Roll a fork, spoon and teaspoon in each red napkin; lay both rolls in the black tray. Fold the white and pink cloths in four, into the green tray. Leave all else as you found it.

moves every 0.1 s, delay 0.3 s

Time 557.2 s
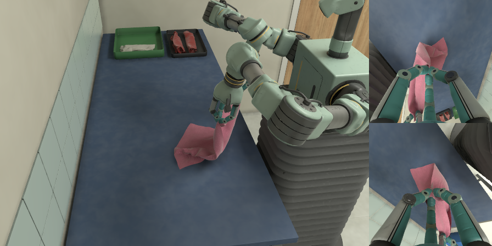C537 R545661514478597509538517409002t500496648i507509649m491507647e530608573 L526661468478597509409483462002t500501646i507493645m488489647e560607396

R516508494499500497500 L516508494499500497500
R516507495499500497500 L515507494499501497500
R515507496499500497500 L514506495
R515506496 L514506495498500498500
R514506496499500498500 L514506495498500498500
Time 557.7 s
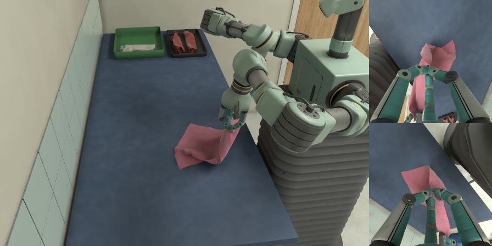C537 R553665511482598507538513409002t500496648i507509649m491507647e527614567 L534665465483598508408487463002t500501646i507493645m488489647e561610393

R514505496499500498500 L514505495498500497500
R513505496499500498500e496515490 L512504496
R509503498500500498500e498510493 L509503497
hold
L502499500
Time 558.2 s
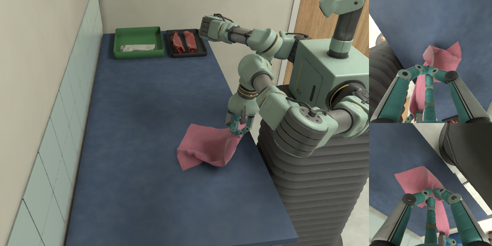C537 R559668509486599505539511408002t500496648i507509649m491507647e526618561 L540668462486599506408489463002t500501646i507493645m488489647e562611391

R502499501
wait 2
R498493503501500501500 L497493502500500501500
R494487504501500502500 L494487504501500502500
R491482506501500503500 L491482505501500503500
R490482506501500504500 L490481505501500503500
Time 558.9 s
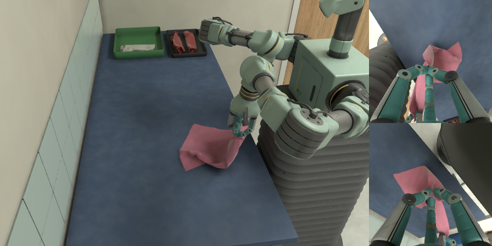C537 R560669508487599505539510408002t500496648i507509649m491507647e525620559 L541669462487599506408490463002t500501646i507493645m488489647e563612390

R489481506502500504500 L488480506501500504500
R488480507502500504500 L487479506501500504500
R487478507502500504500 L486478507501500504500
R486478508502500504500 L486477507502500504500
R485477508502500504500 L485476508502500505500
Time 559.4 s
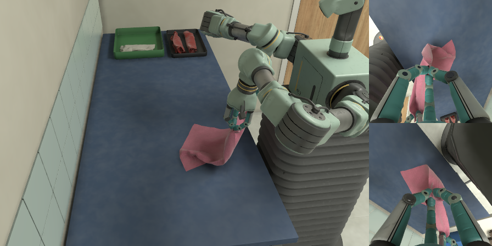C537 R556663510482598507539513409002t500496648i507509649m491507647e527614563 L537663463483598507408487463002t500501646i507493645m488489647e563608391

R483476509502500505500 L483475508502500506500
R481474509503500506500 L481473509502500506500
R480472510503500506500 L479472509502500506500
R478471511503500506500 L478471510502500506500
R477471511502500506500 L476471511502500506500
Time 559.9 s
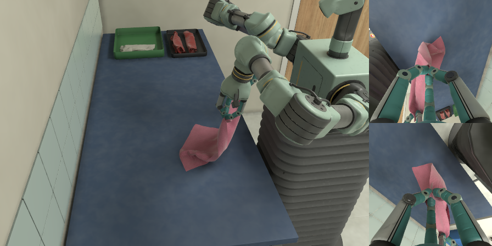C537 R548653513476597509538518409002t500496648i507509649m491507647e531603569 L529653467476597510409482462002t500501646i507493646m488489647e563604394

R475471512503500506500 L475470512502500507500
R474470512503500507500 L473469512502500507500
R472469513503500507500 L472468512503500507500
R471467513503500507500 L471467512503501507500
R470467514503500507500 L470467513503501508500
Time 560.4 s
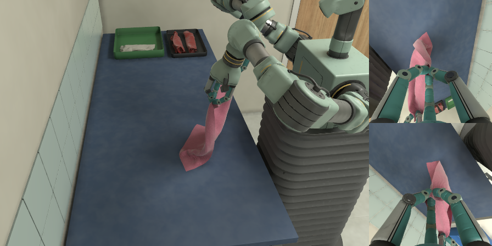C537 R538641517468594513536525410002t500496648i507509649m491507647e539592577 L519641471468594513411475461002t500501646i507493646m488489647e562599399

R469466514503500507500 L469466514502500508500
R468468515503500507500 L468467514502500507500
R467469515503500507500 L467469514503500507500
R467472515503500507500 L467472514503500507500
R467475514503500507500 L468475514503500507500
